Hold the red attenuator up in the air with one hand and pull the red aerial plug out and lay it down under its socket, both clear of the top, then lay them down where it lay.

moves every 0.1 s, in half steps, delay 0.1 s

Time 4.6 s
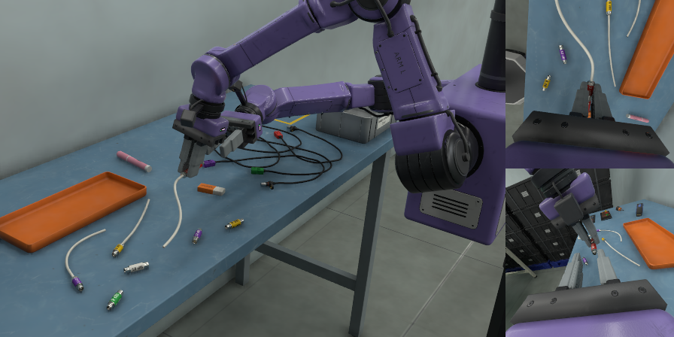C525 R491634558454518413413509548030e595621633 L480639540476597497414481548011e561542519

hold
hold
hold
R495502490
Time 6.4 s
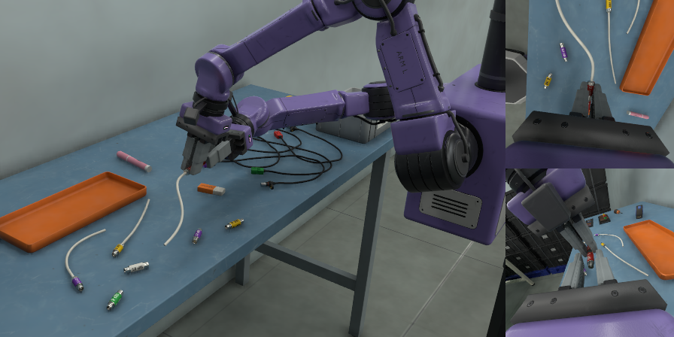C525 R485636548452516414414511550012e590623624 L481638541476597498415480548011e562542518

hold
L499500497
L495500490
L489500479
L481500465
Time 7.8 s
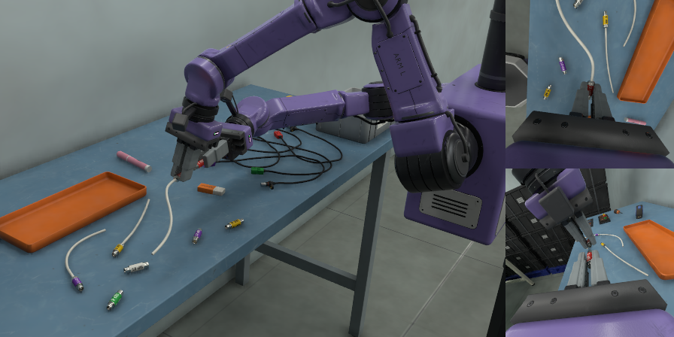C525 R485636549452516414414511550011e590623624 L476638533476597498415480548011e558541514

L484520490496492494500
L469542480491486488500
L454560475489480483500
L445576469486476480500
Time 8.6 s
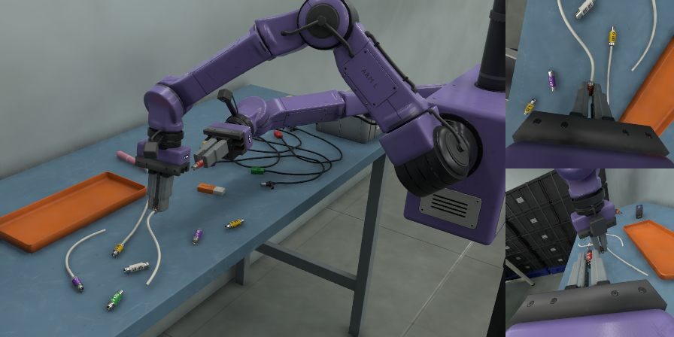C525 R485636548452516414414511550011e590623624 L465655526493599485406498533011e541555520

L491556495
L499542497500498500500
L500530500
L500518500
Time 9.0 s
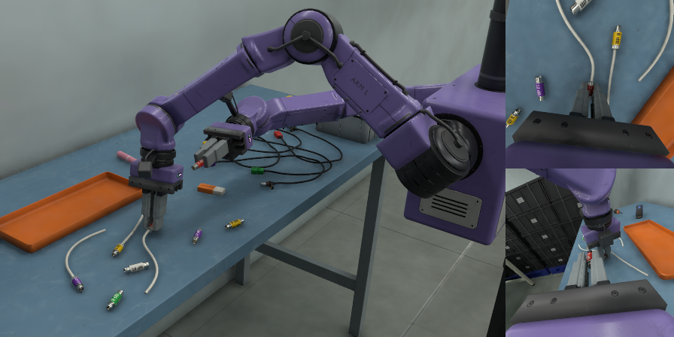C525 R485636548452516414414511550011e590623624 L463664525495598483405500530011e535563522

hold
hold
hold
L502500501500500500514
hold
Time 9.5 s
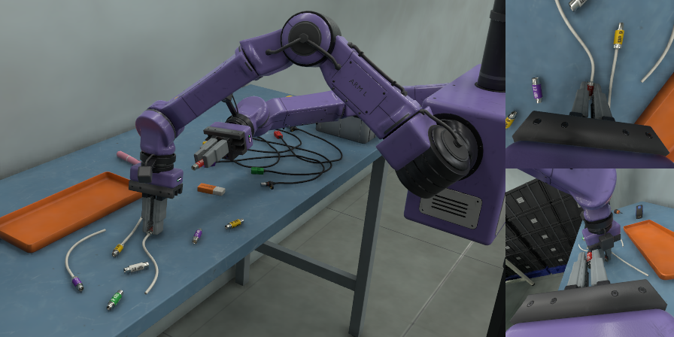C525 R485636548452516414414511550011e590623624 L463666525494598483405500530011e534564522

hold
hold
L500498500
L500488500
L501474503501500498500
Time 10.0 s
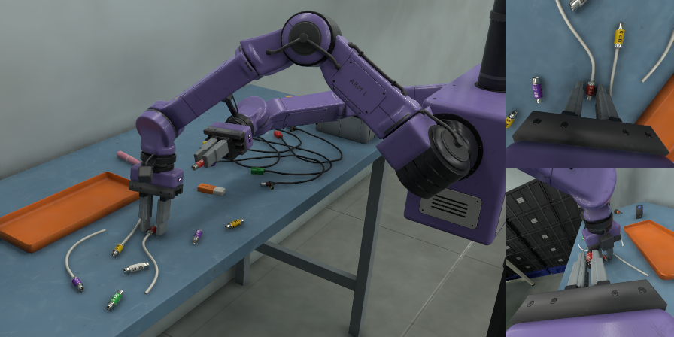C525 R485636548452516414414511550011e590623624 L464666525495598483405500530025e534564522

L515444512505504491500
L532416524509510482500
L555396543515518471500
L572392558521524461500
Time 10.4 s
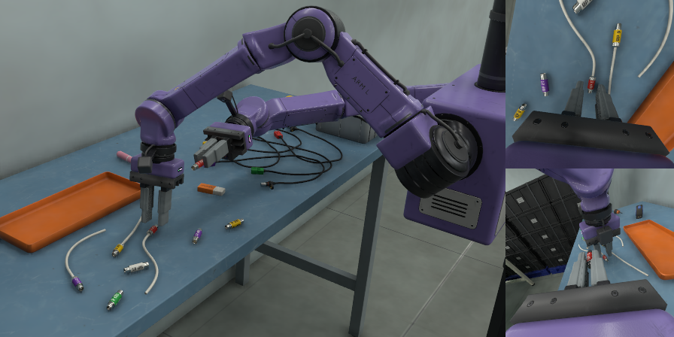C525 R485636548452516414414511550011e590623624 L465659527498599485405503532025e536560520

L583398571522526457500e516466461
L582412572521524459500e512476472
L566438564515518469500
L547464551
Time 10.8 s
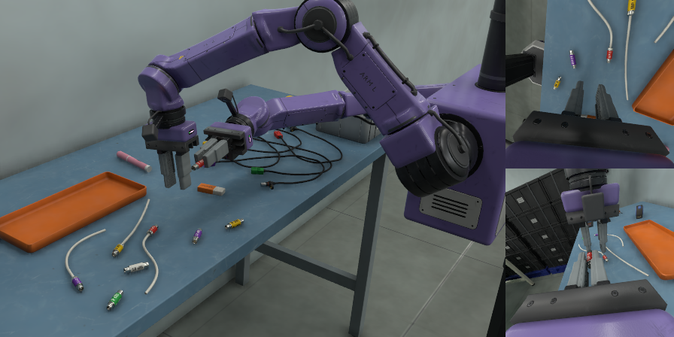C525 R485636548452516414414511550011e590623624 L477643537516599495412517545025e539554514

L528484534
L516496521
hold
hold
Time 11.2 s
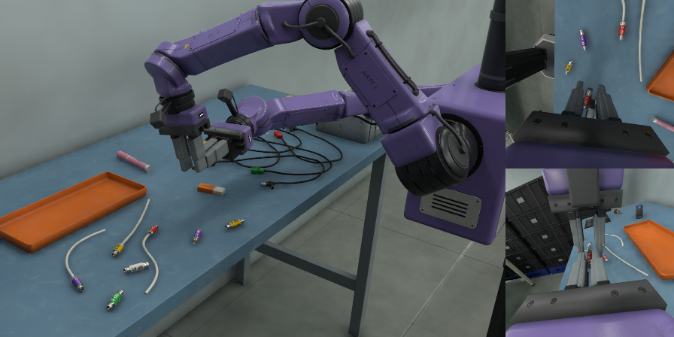C525 R485636548452516414414511550011e590623624 L482638543523597498416522549025e541552514

hold
hold
L500498500500500500475
hold
hold
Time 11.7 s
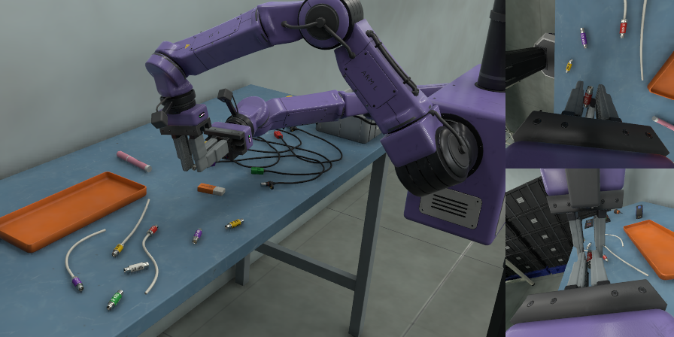C525 R485636548452516414414511550011e590623624 L483639544524597498416522549014e541552514

hold
L500500500
hold
hold
R500500500500500500518
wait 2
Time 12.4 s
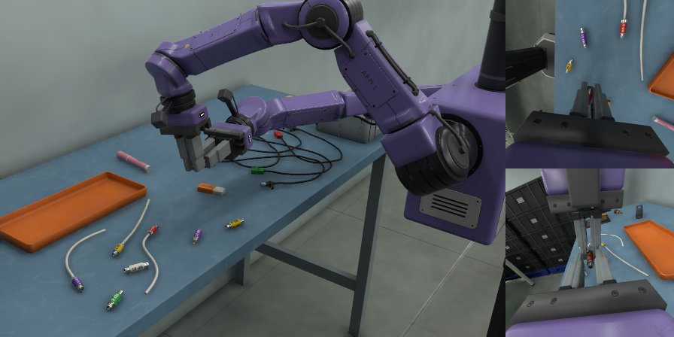C525 R485636548452516414414511550030e590623624 L483639544524597498416522549011e541553514

hold
R504498506 L500500500
R509496516 L498502499
R521488535 L487512495501496504500
R533476557 L470532489502490511500
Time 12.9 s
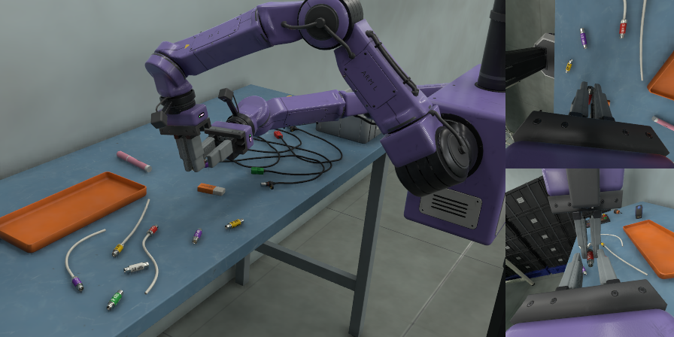C525 R485636549452516414414511550029e591623625 L483639544524597498416522549011e541553514

R540464570 L449552482506484519500
R539456569 L434570476506480524500
R531458554 L427580471508480526500
R521466535 L427588471508480526500
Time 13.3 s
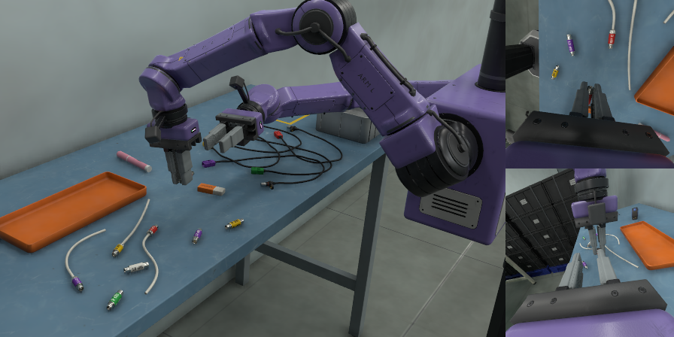C525 R491631560452516414414510550029e596621635 L475647541515599502410513543011e538555514

R512478519 L441586476506484524500
L461576486
R503496503 L481562493501494509500
L492552497
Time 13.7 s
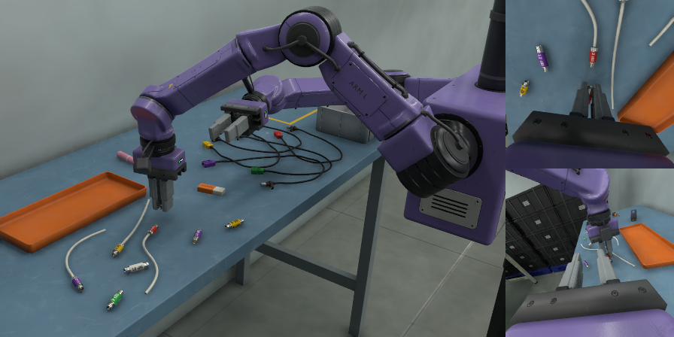C525 R493627563452516414414511550029e599619639 L466660538504600506406502535011e533560514

L498538499
L500524500
L500512500
hold
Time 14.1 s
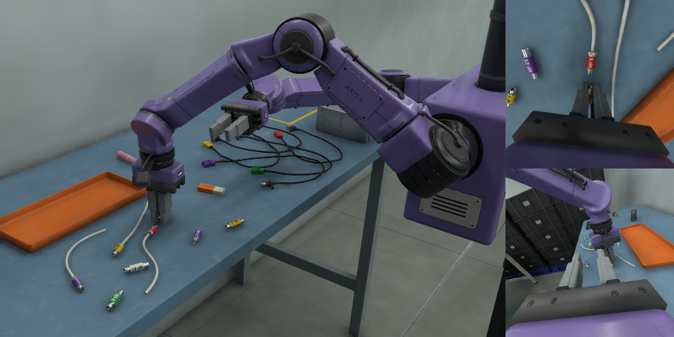C525 R493627564452516414414511550029e599619639 L466666538503600505406501534011e531563514

hold
hold
L500500500500500500515
hold
hold
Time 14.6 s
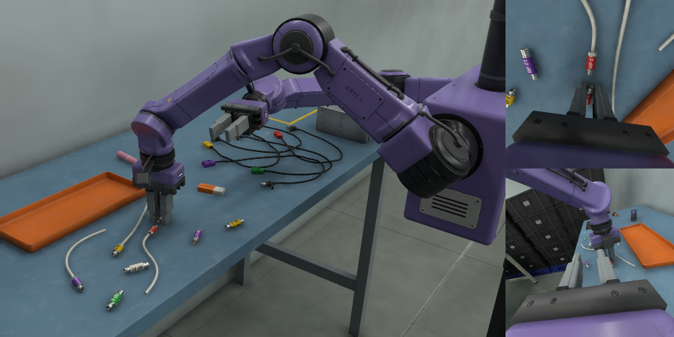C525 R493627564452516414414511550029e599619639 L466666538503600505406501535017e530564514

hold
L500492500
L500478500e511488504
L503448497
L508412495
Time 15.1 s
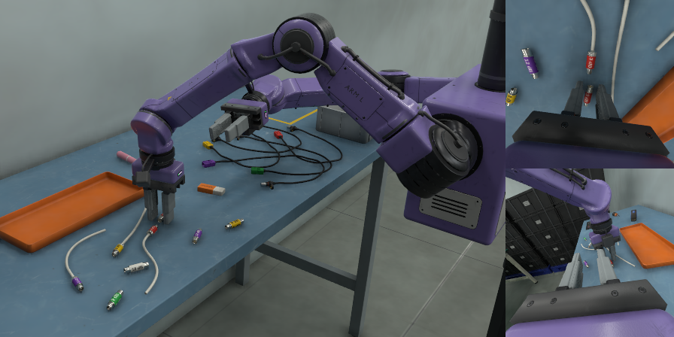C525 R493627564452516414414511550029e599619639 L466665538503600506406501534026e531563514

L516384491
L526368488
L529378485500500500500
L526400486
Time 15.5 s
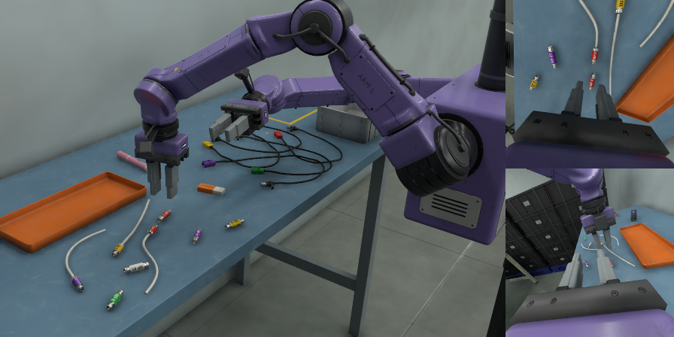C525 R493627564452516414414511550029e599619639 L468647536502600506406500535026e537555512

L521434490
L511464493
L505486498e509496503
hold
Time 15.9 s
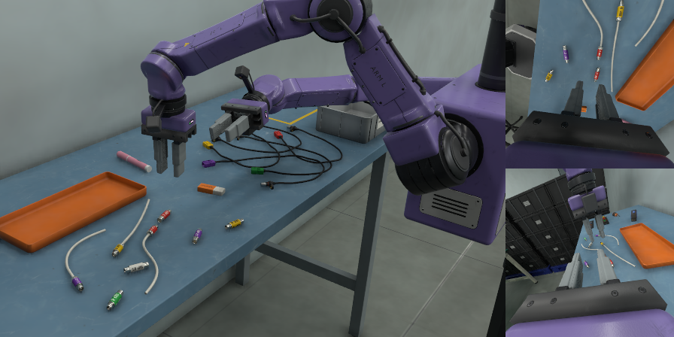C525 R494627564452516414414511550029e599619639 L471637535502600506406500534026e543548509

hold
hold
hold
hold
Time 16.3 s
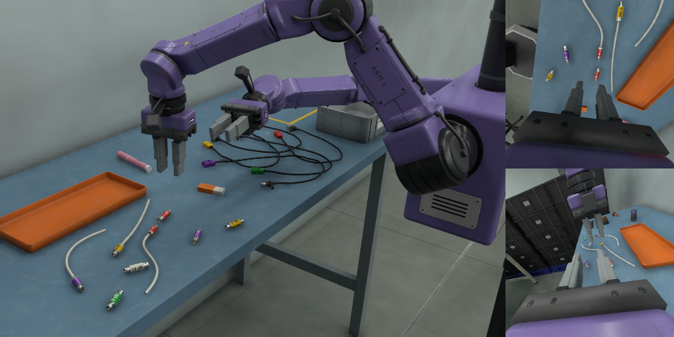C525 R493627564452516414414511550029e599619639 L471636535503600506406500535026e544548510

hold
hold
hold
hold
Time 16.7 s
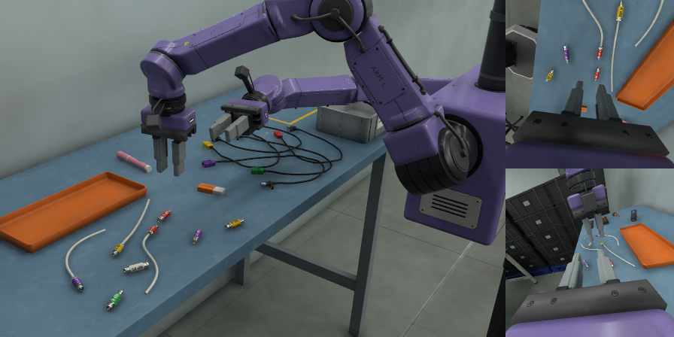C525 R493627564452516414414511550029e599619639 L471636535503600506406501535026e544548510

hold
hold
hold
hold
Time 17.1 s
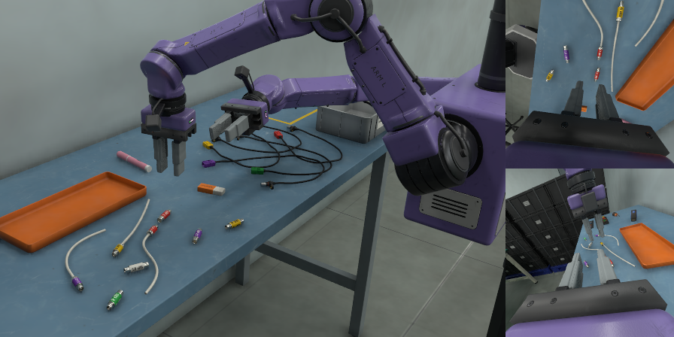C525 R493627564452516414414511550029e599619639 L471636535503600506406501535026e544548510

done
